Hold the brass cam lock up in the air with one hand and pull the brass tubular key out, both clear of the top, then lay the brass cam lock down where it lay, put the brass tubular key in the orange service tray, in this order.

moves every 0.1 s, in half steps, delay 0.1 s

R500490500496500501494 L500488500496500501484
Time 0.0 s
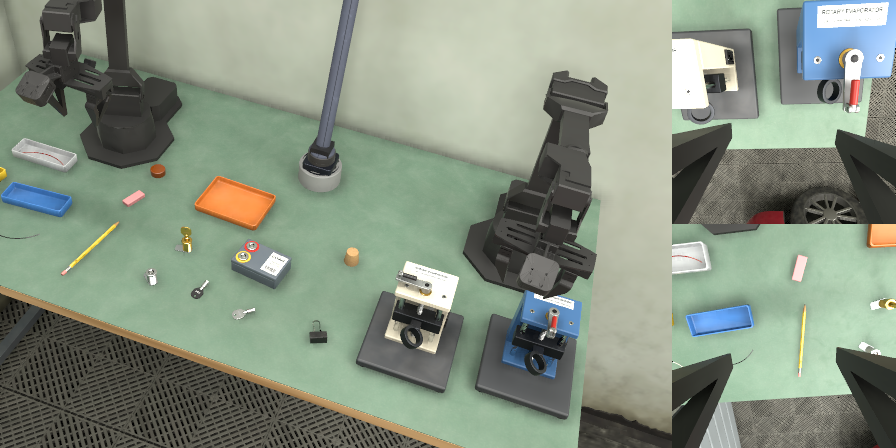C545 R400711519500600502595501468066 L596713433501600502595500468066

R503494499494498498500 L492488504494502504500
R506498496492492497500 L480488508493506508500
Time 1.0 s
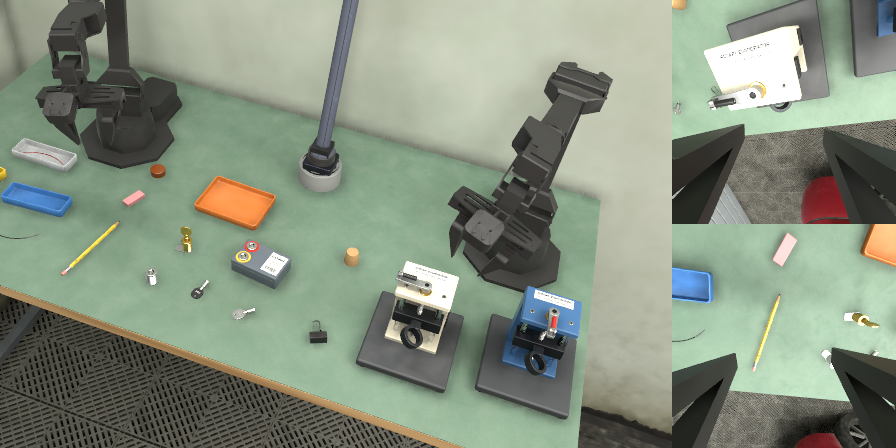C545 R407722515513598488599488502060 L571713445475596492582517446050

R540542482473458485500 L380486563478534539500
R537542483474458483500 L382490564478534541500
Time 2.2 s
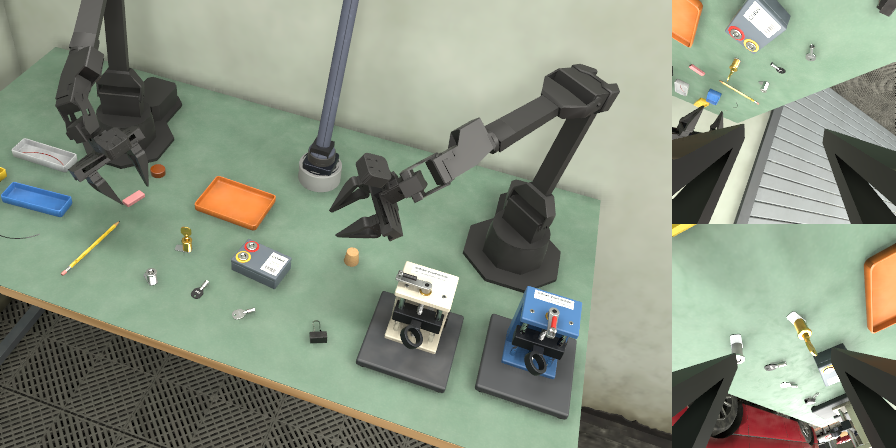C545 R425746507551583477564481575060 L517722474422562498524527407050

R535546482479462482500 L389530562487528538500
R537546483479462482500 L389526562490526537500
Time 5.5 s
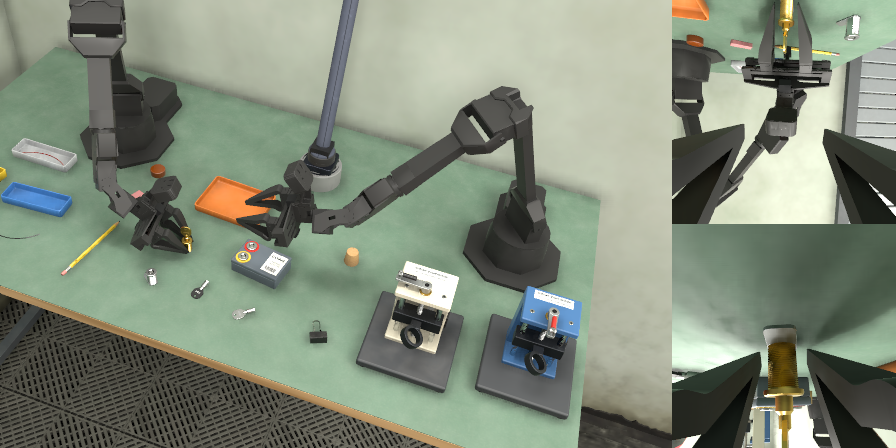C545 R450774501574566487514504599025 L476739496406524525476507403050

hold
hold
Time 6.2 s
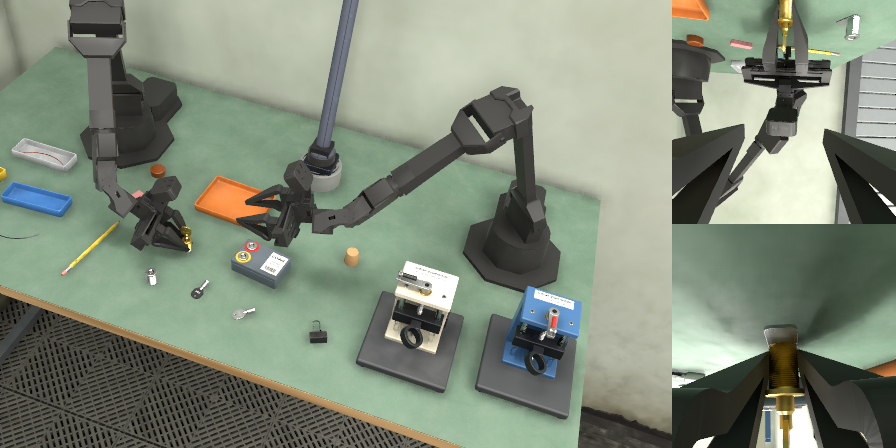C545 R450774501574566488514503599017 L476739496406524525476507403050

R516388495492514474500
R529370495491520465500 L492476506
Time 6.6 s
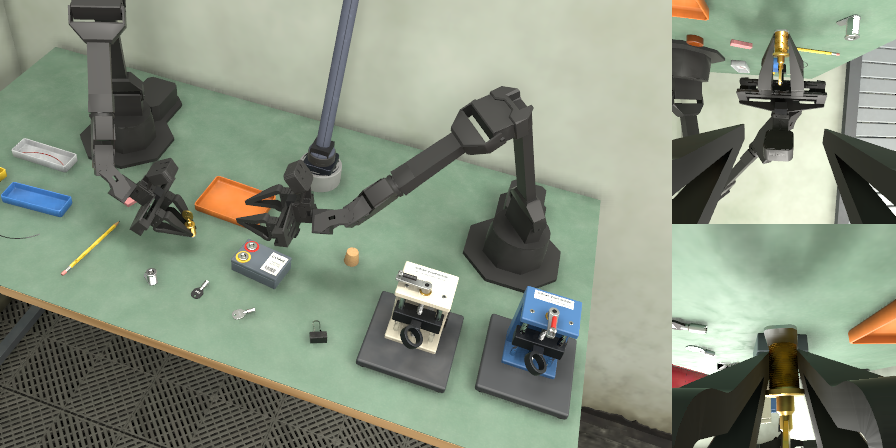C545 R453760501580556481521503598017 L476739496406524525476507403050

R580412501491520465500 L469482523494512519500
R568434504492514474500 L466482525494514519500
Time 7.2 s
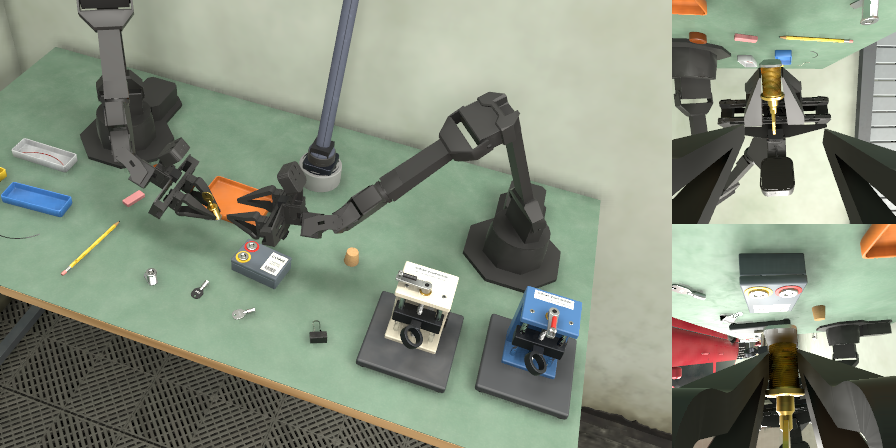C545 R465749501586540470533500594017 L472740499407518531469502405050

L491474508499502508478
L481472513502500507500
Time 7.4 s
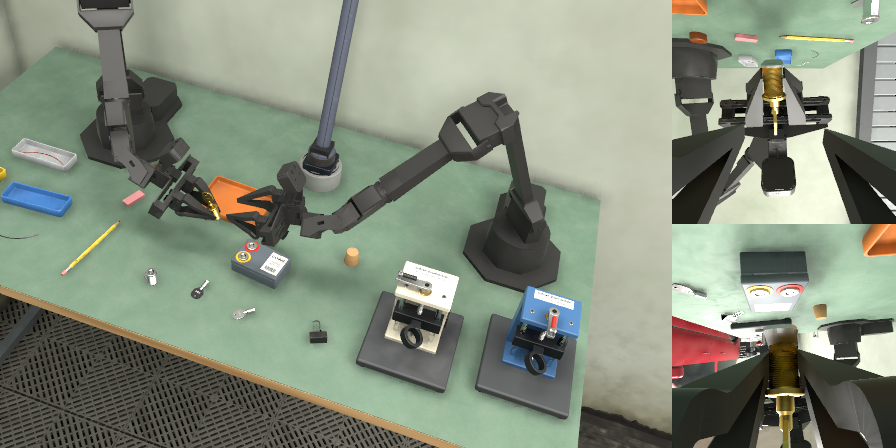C545 R465749501586540469533500594017 L472740499407518531469502405049

L468470521506500508500
L449468533510498508500
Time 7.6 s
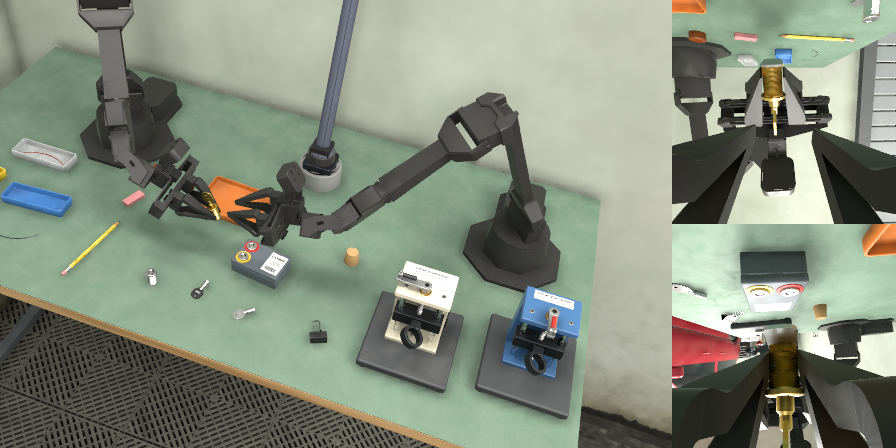C545 R465749501586540469533500594017 L471740499406518531469502405031

L433468541515498507500
L432470540513498506500
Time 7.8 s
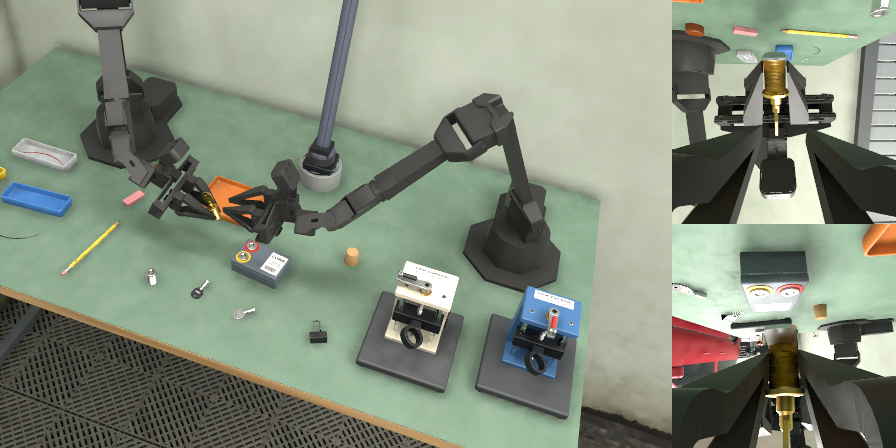C545 R465749501586540469533500594017 L468739501406516530470504405028

L438472534511498506500
L453474522
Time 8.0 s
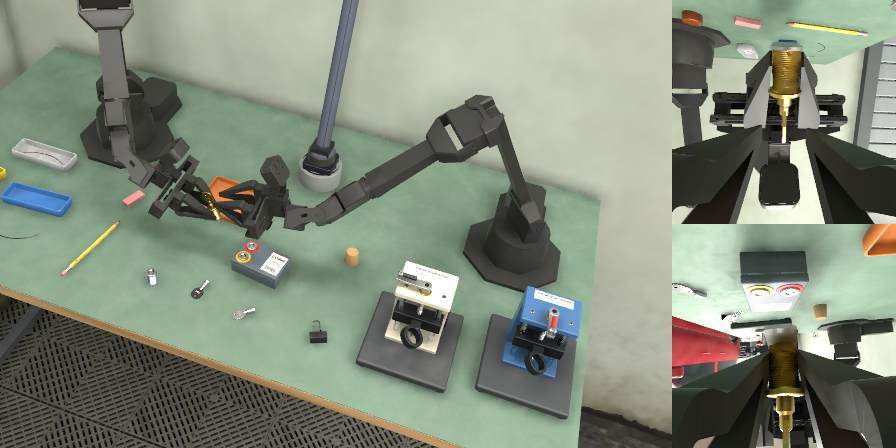C545 R465749501586540469533500594017 L463739504406515531470508405028

L466476514
hold
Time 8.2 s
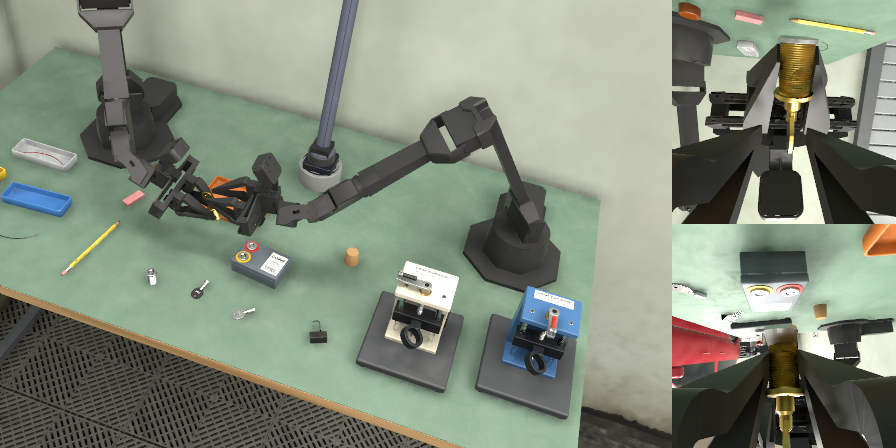C545 R465749501586540469533500594017 L460739506406515530471509405028

L485474506
hold
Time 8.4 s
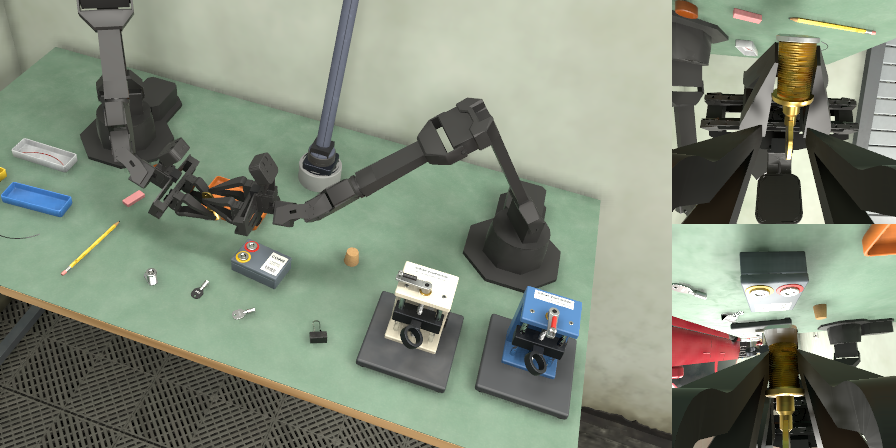C545 R465749501586540469533500594017 L458739506406515530471510405028

hold
L492468499
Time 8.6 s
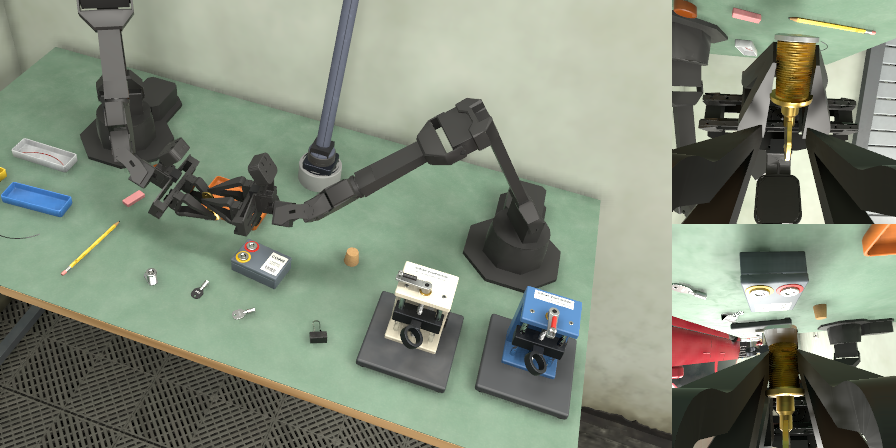C545 R465749501586540469533500594017 L458739505406515530471510405028

L492464493499500508472
hold
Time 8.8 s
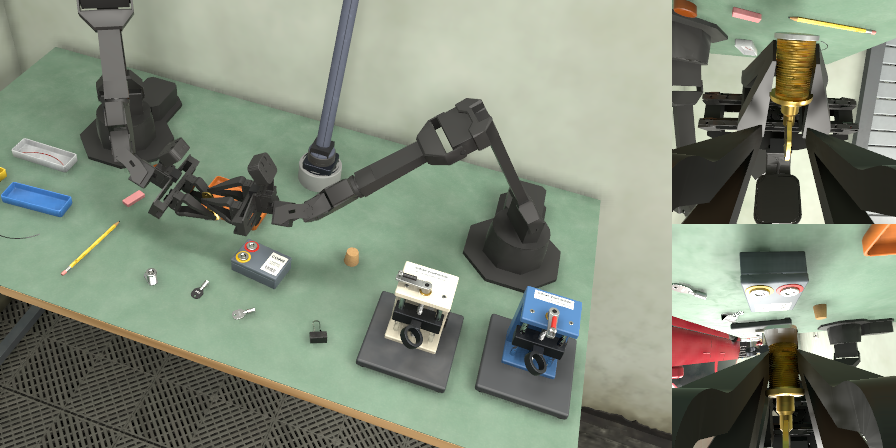C545 R465749501586540469533500594017 L458739506406515530471510405028

hold
hold
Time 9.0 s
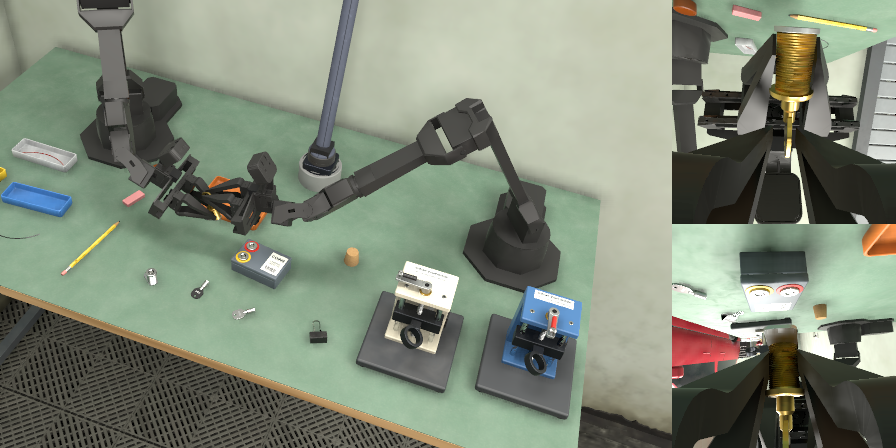C545 R465749501586540469533500594017 L458739506406514530471510405010

L495470490
L496470494500500506500
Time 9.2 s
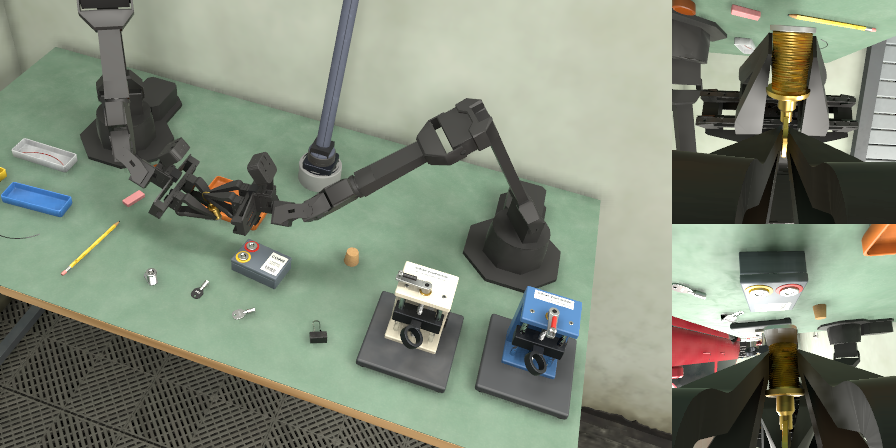C545 R465749501586540469533500594017 L458739505406514530471510405002

L496468494
R504484501494498498500 L494460494501500509500
R503488503496498501500 L491448495501500511500
R503494505497498501500 L489434496501500515500
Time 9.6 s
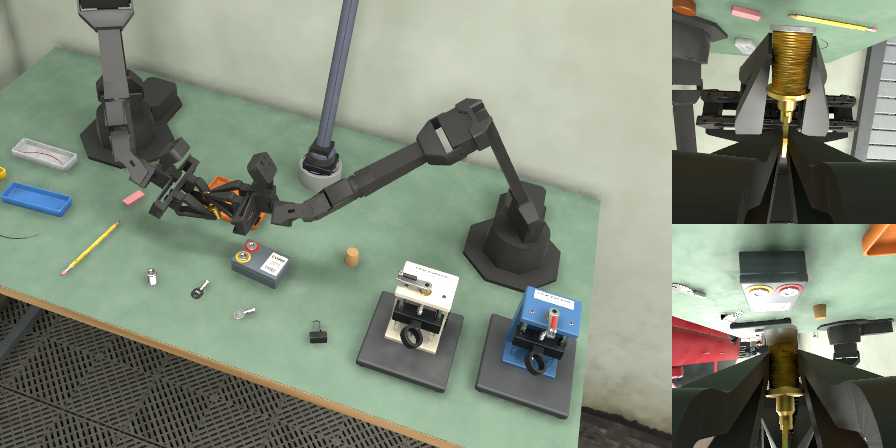C545 R465749501586540470533500594017 L458739505406514530471510405001

R502500507 L488422498502500518500
R503504509499498504500 L488414498502500518500
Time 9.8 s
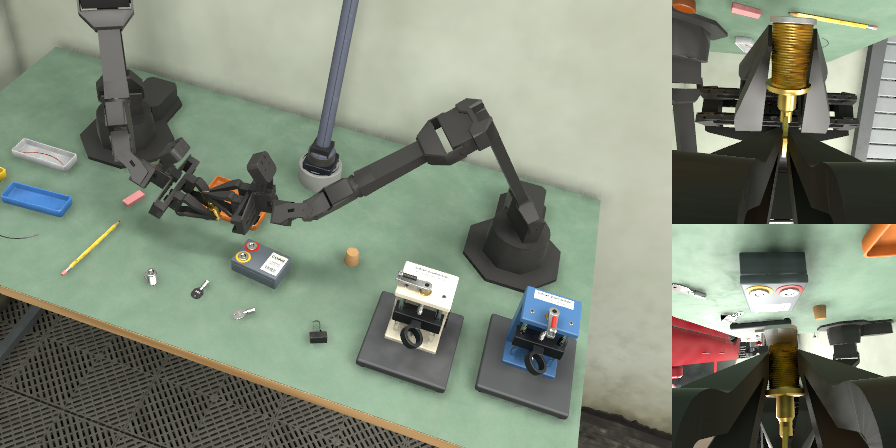C545 R465749501586540470533501594017 L457738505406513530471510405001

R503506509 L491412497502500518500
R503506509499496502500 L494412500502500518500
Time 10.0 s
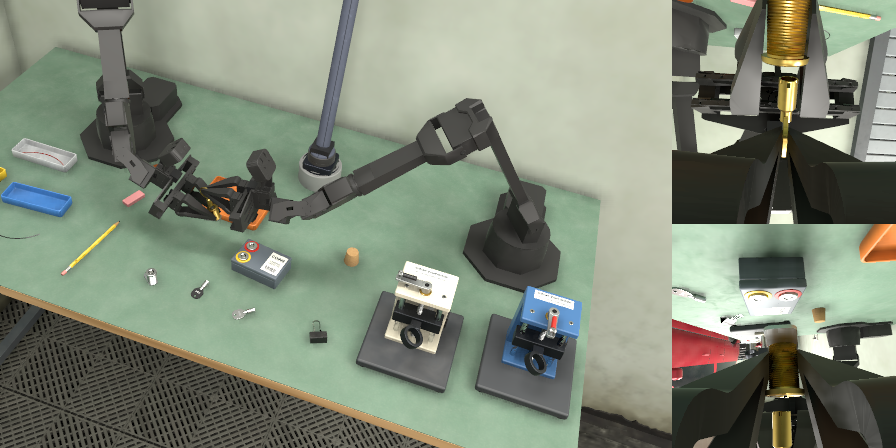C545 R464750502586541470533500594017 L457735505405511530471510405001

R504506508499496502500 L496410501500502519500
R506508508501496503500 L497408501502502520500
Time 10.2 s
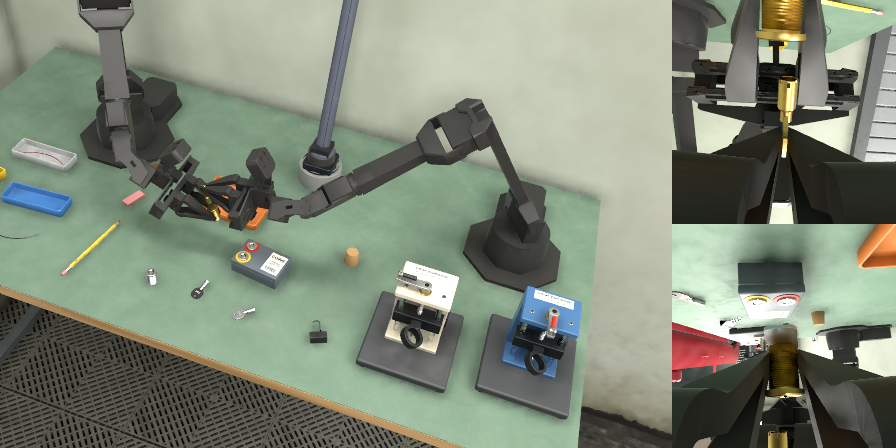C545 R464751502586542470533501595017 L456734505405510531470510405001

R506506506 L497406501
L498414499501500517500
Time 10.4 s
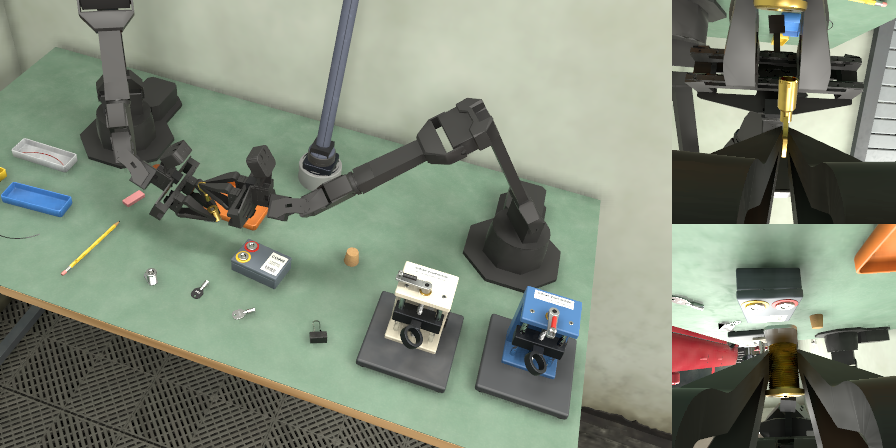C545 R464752503585543471532500595017 L456732506405508531470510405001

hold
R505496504
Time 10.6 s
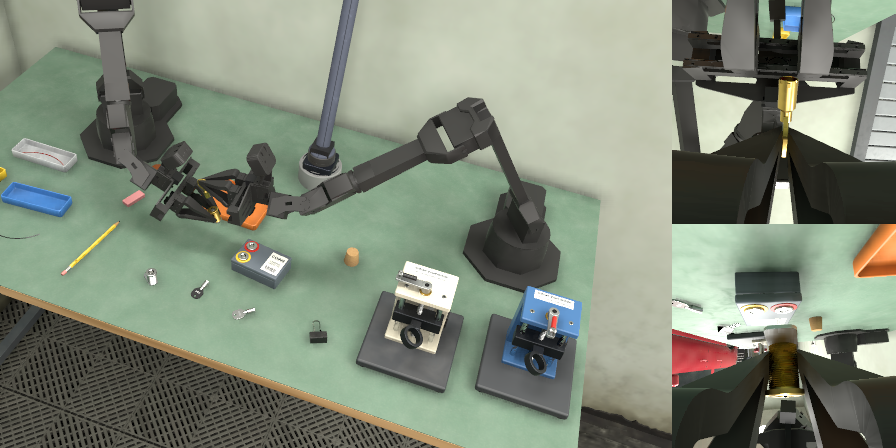C545 R464753503585544472532500595017 L456730506405507531470510405001

hold
R504496501 L503432499
R492498497499496504500 L507432498495504509500
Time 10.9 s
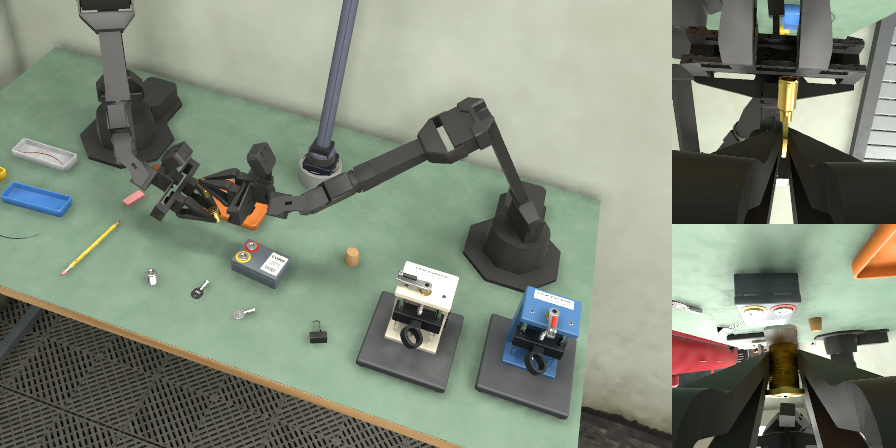C545 R464753503585544472532500595017 L456730506405507531470511405001

R479504495499494510500 L516434495492506506500
R451514483498490518500 L531436489485512495500
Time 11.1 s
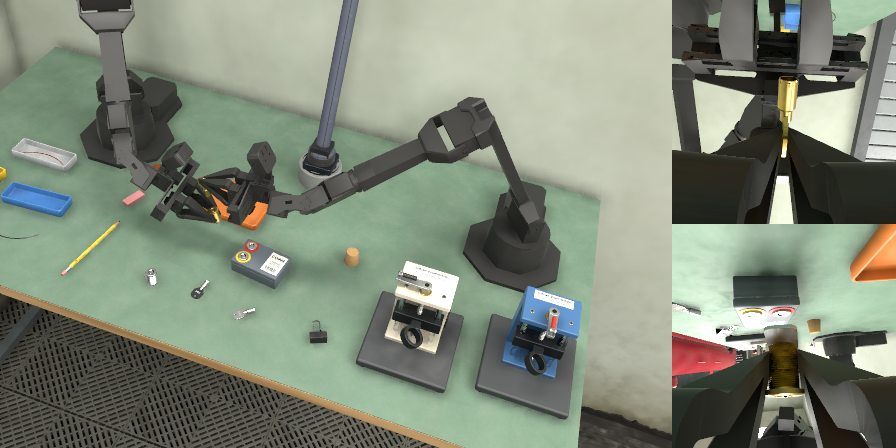C545 R464754504585545473530500595017 L456730506406507532469510406001

R424524468497488527500 L546444482477516488500
R421544465496484530500 L555460487471518480500
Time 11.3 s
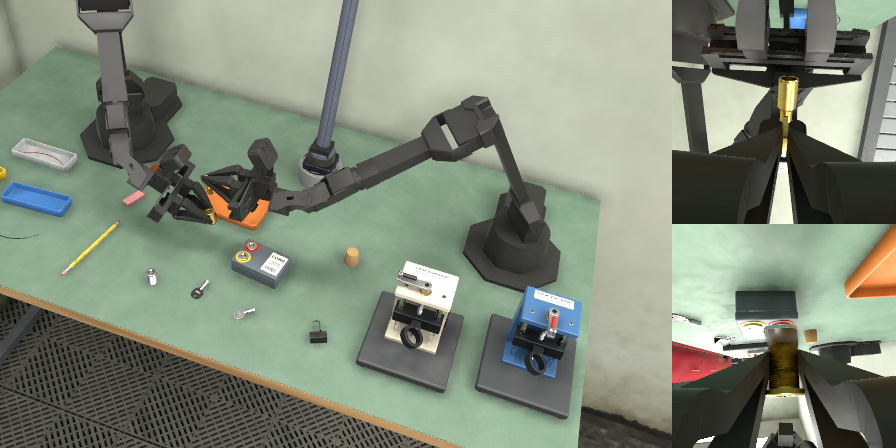C545 R461756504583550476527501596017 L458728506407512536465509407001

R432564471497484533500 L556478498468522477500
R460570482497484528500 L547494516467524474500
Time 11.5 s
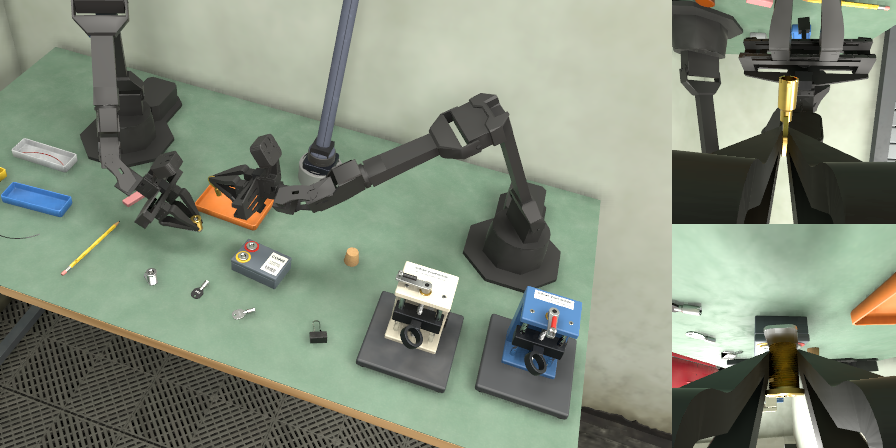C545 R454760502579557479523503597017 L462728505410521539461506408001

R480564489497488522500 L538504530465526471500
R493548489496492513500 L528506537465526473500
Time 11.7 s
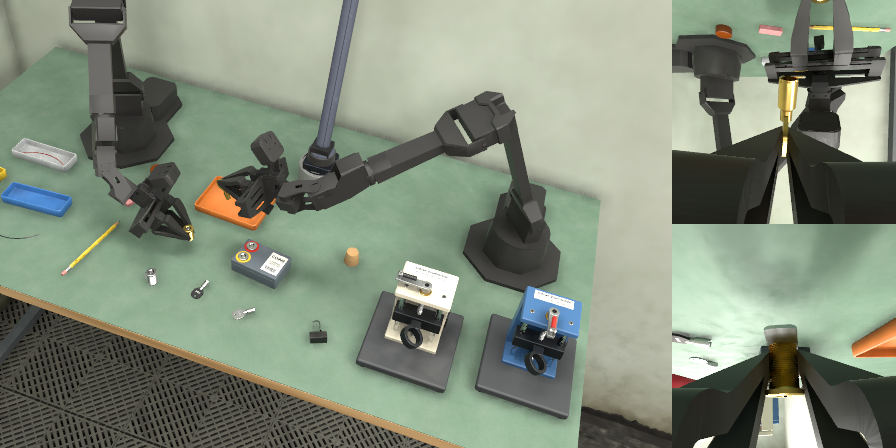C545 R451767501575564483519504598017 L466732506416533543456503410001

R499532489 L516500546464526475500
R506516489 L509502554464528475500
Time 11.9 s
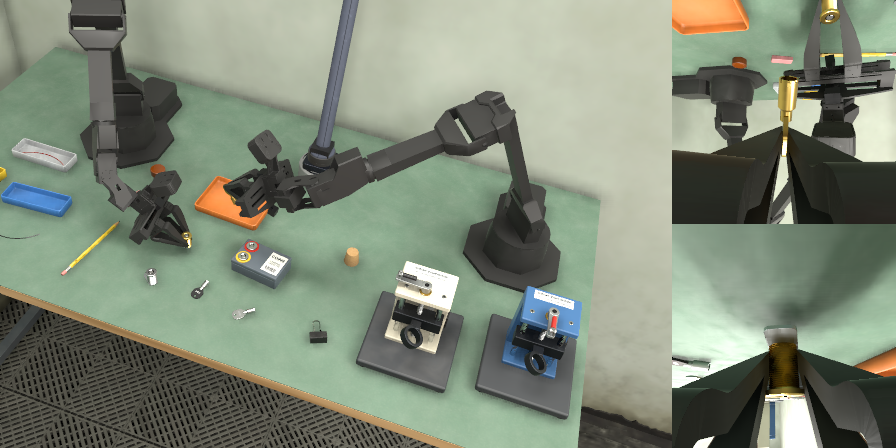C545 R450772501573567485517504598017 L468736508423545545450501413001

R508504488 L506510557465528473500
R508496488 L505524554465528471500
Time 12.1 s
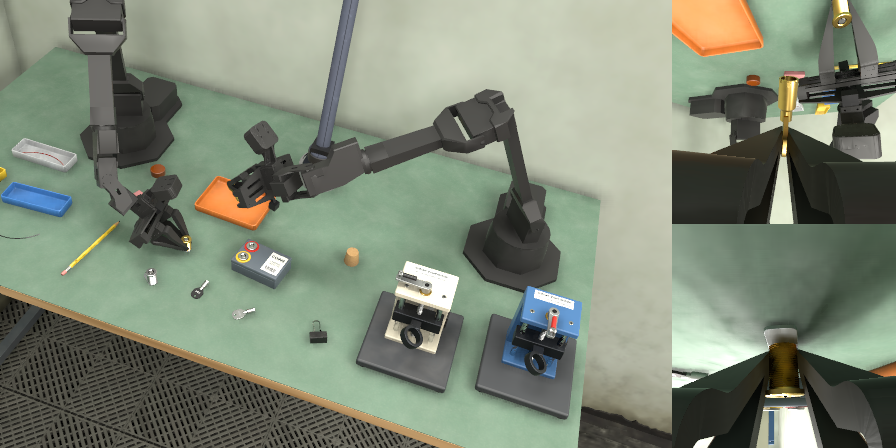C545 R449774501573567485516505599017 L469738512430555546444498417001

L504532550466526470500
L502530549466526470500
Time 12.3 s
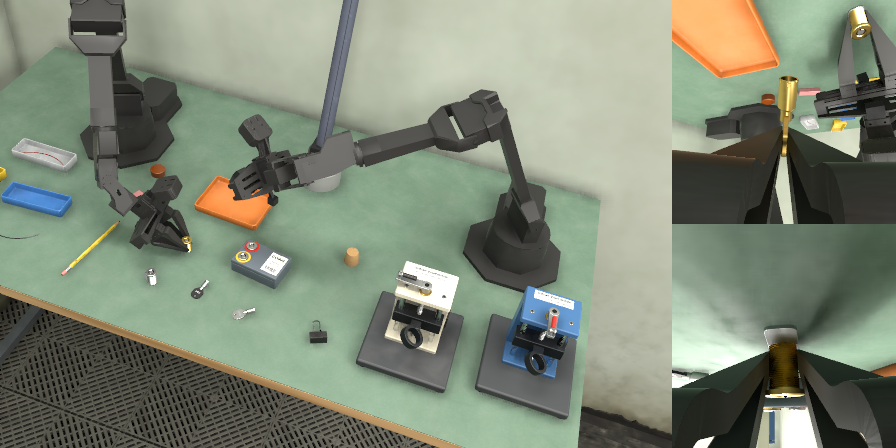C545 R450774501573567484517505598017 L470742516439565545438497421001

L502528551466526470500
L502528551468526470500
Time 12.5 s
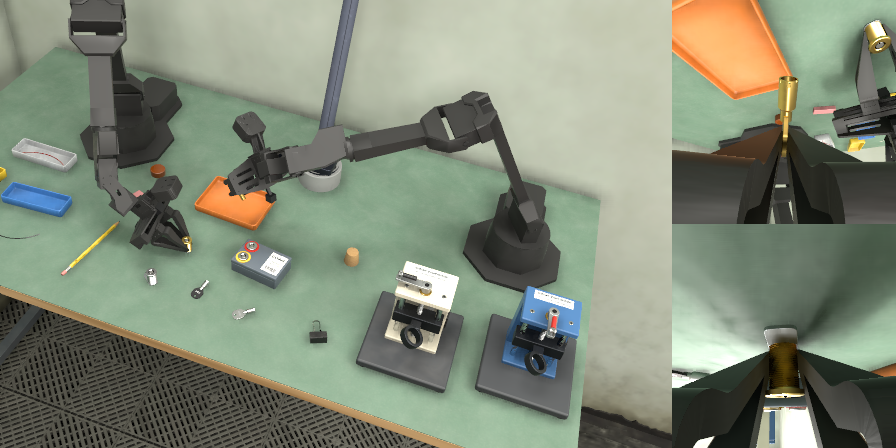C545 R450774501573567484517505598017 L471746520449575543433497426001

L502528551468526468500
L502528549470526471500
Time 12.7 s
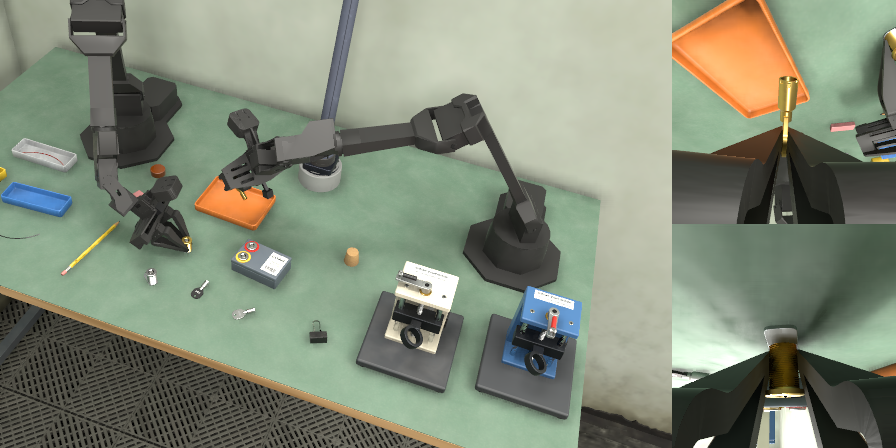C545 R450774501573567484517505598017 L472750523460583540428498431001

L503526547473524474500
L502522545480516483500
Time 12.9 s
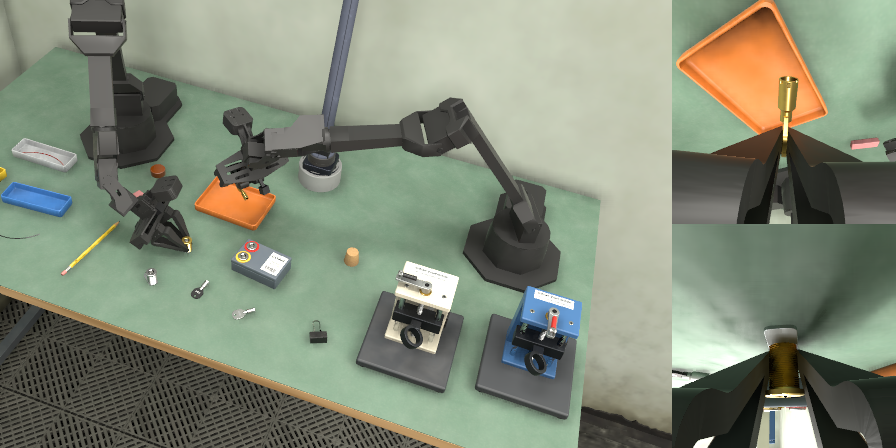C545 R450774501573567484517505598017 L472754527471589535423500436001

L499514542
L494502530496504501500
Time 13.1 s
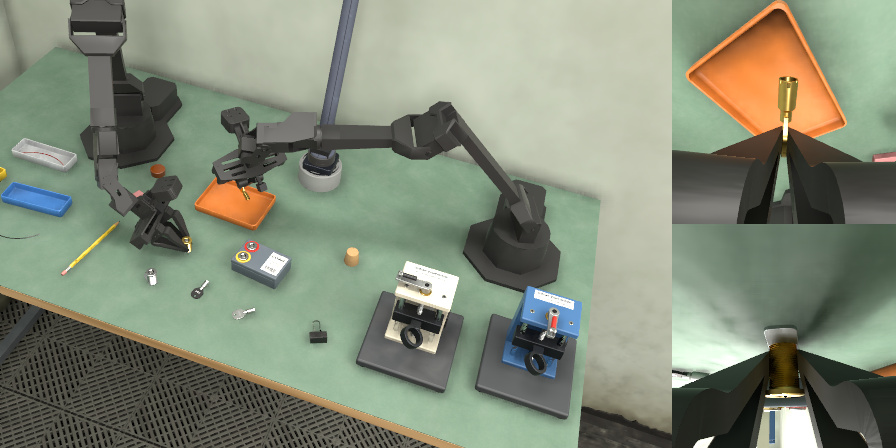C545 R450774501573567484517505598017 L473758530478592531420502440001

hold
hold
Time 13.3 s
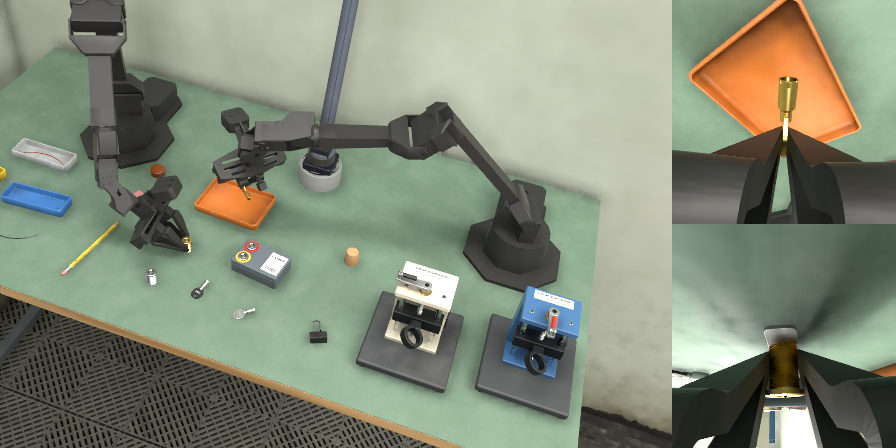C545 R450774501573567484517505598017 L474760532480593531419502441001

hold
R504494493496498501515
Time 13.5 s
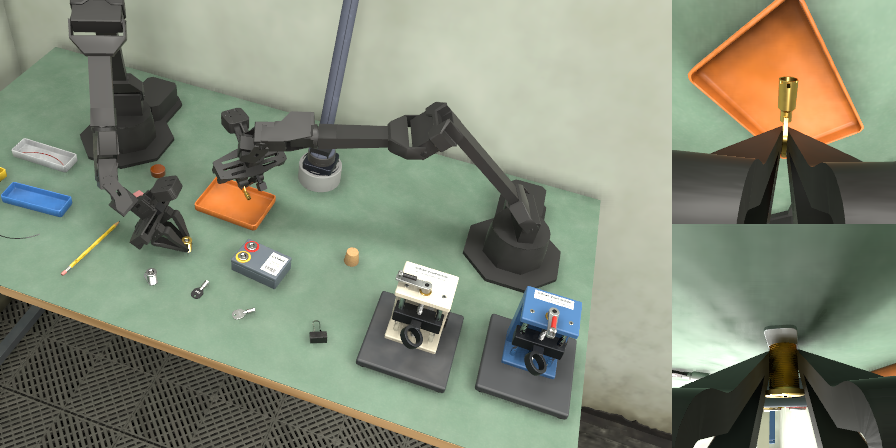C545 R450774501573567484517505598017 L474760533480593530419502441001

hold
hold
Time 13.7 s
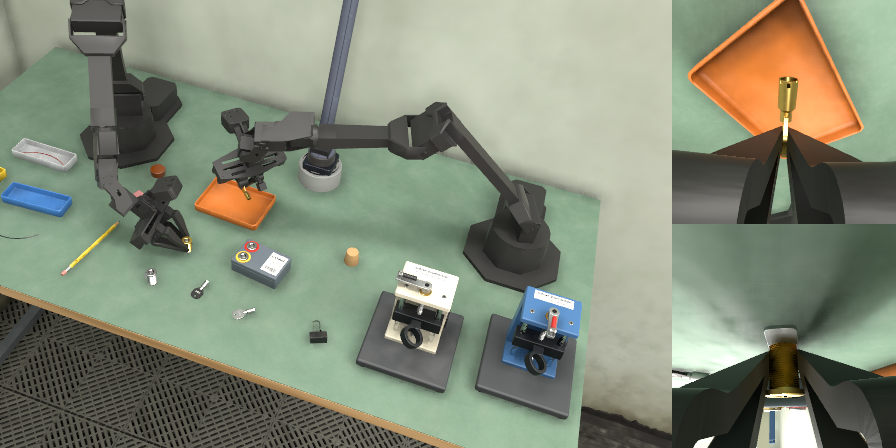C545 R450774501573567484517505598021 L474760533480593530419502441001

R506494494
R506494494496498499514
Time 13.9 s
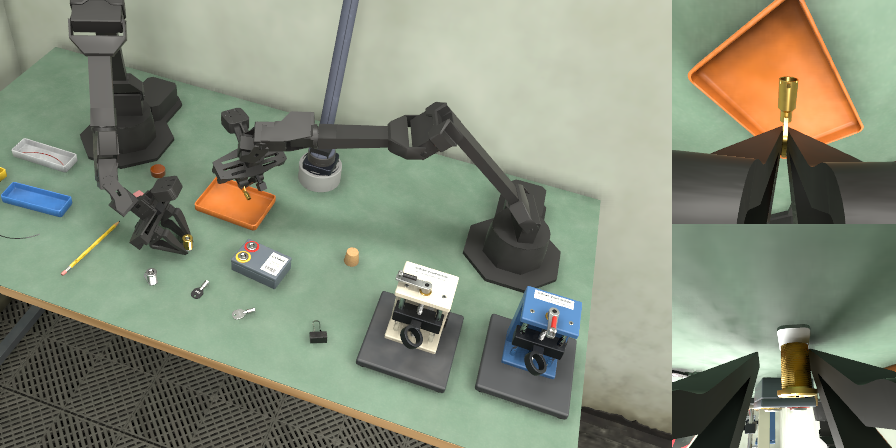C545 R450774501573567484517505598032 L474760533480593530419502441001

R501488496
R496480499 L490478505
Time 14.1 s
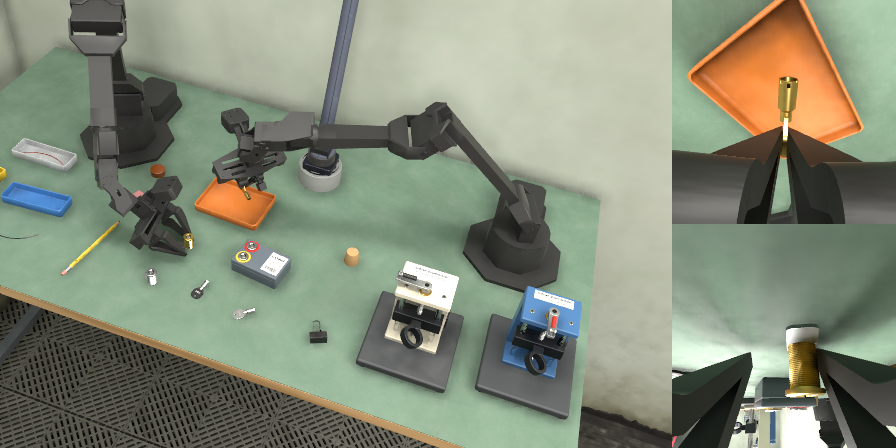C545 R450774501573567484517505598045 L474760533480593530419502441001

R483462501 L492492504
R465440503 L492510504
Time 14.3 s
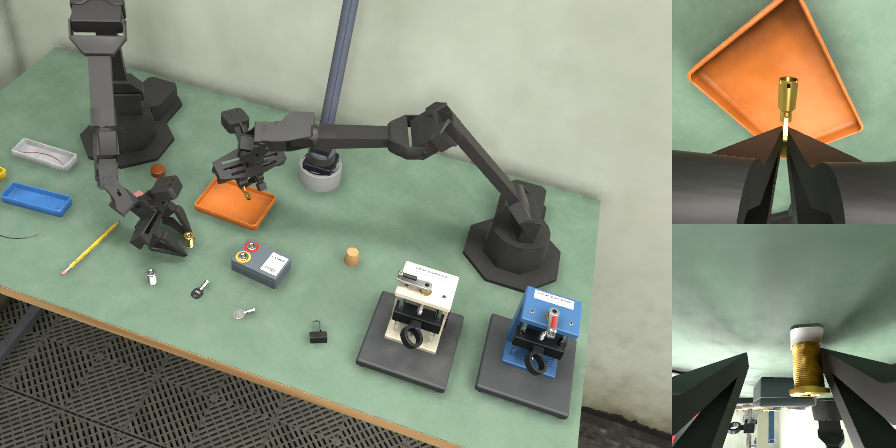C545 R450774501573567485516505599046 L473760533480593530419502441001

R446412503 L495536503
R433394505 L495552503
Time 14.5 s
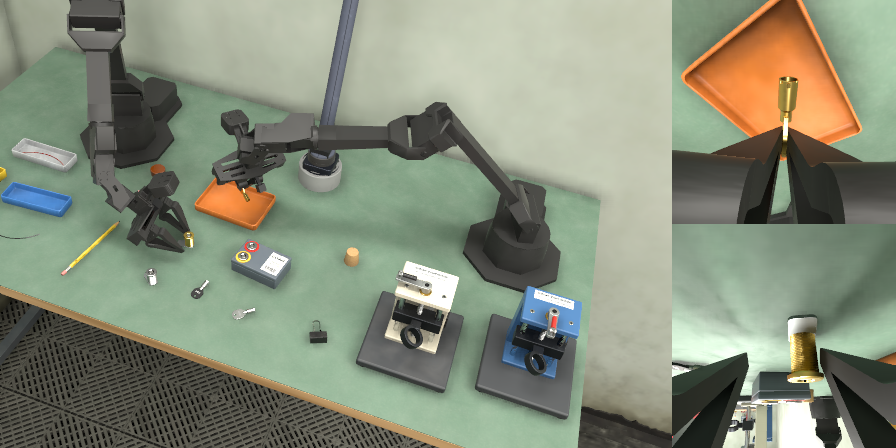C545 R447770502573567486515504599046 L473762532479593530420501441001

R425388509 L494552504
R427392511496500501500 L494540504
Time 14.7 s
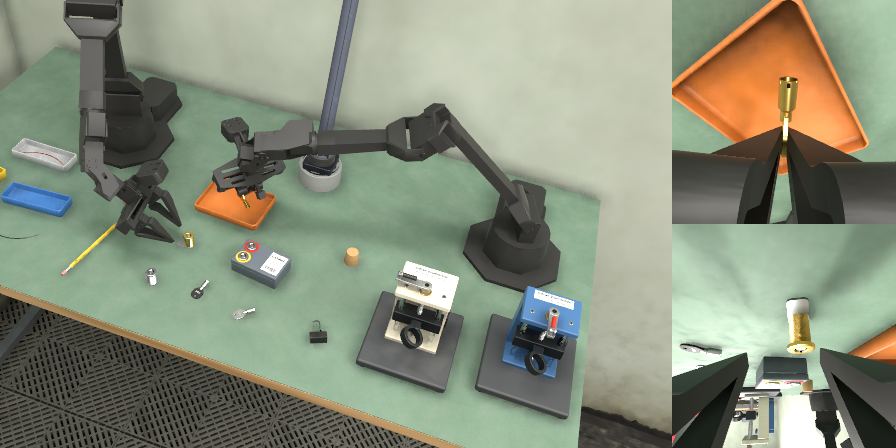C545 R442763503573567485516504599046 L473768532479593530420501441001

R438408509 L494522504
R453426503 L494508504
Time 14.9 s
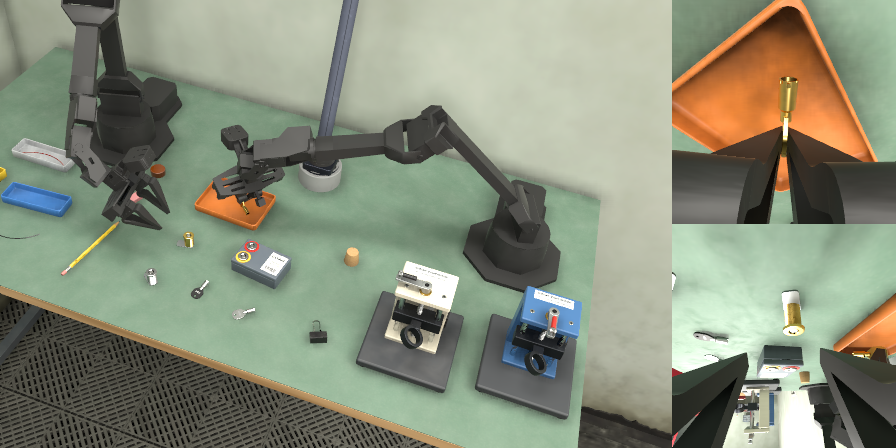C545 R437757504573567486516503599046 L473772532479593530420501441001

R472448497 L494498504
hold
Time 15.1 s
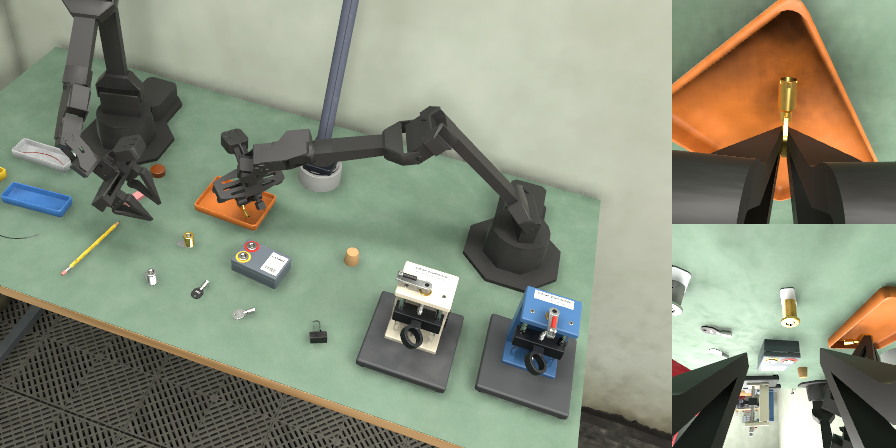C545 R433753505573567486516503599046 L473774532479593530420501440001

R492472491
hold
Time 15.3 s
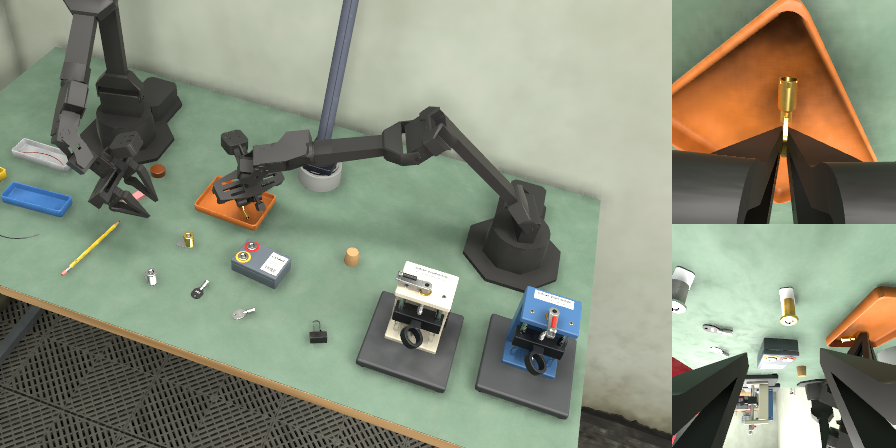C545 R432752506573567487515503599046 L473774532479593530420501440001

hold
L496488505
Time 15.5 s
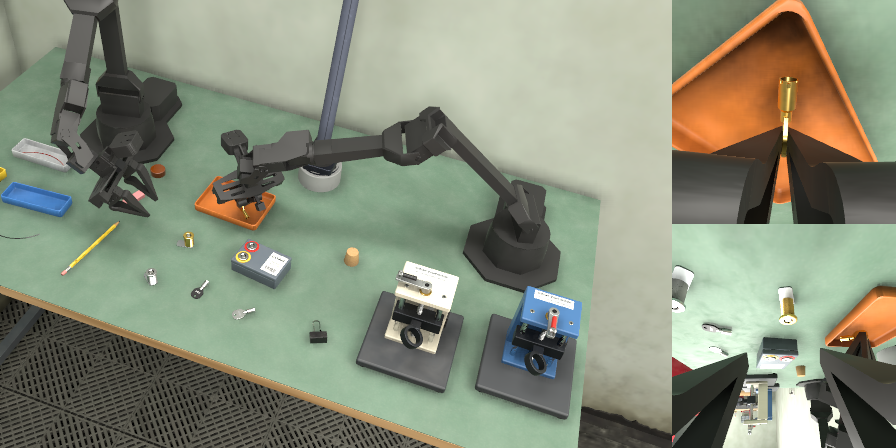C545 R432751506573567487515503599046 L473774532479593530420501440001

L496492505501502504521
L496490505
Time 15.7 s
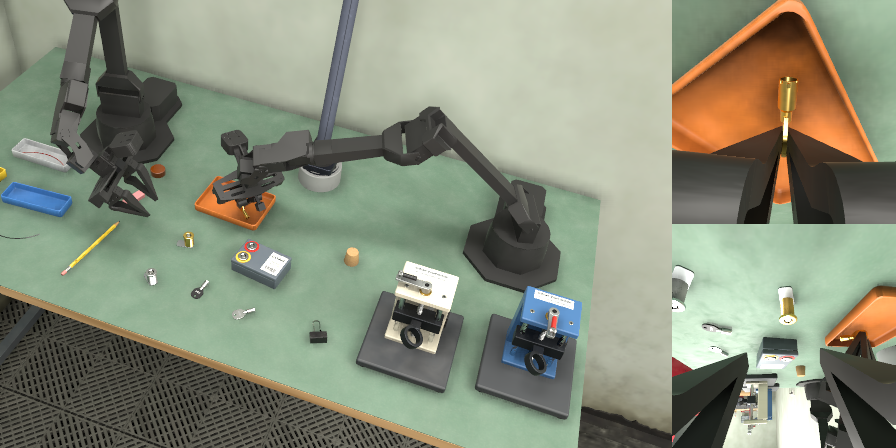C545 R432751506573567487515503599046 L473774532479593530420501440002

L494484504
L494478504
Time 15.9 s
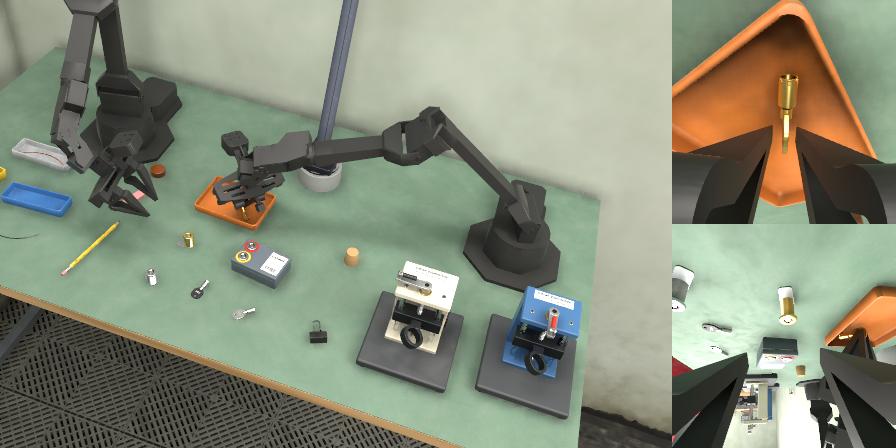C545 R432751506573567487515503599046 L473775532479593530419501441019

L494474504501500503512
L494468504
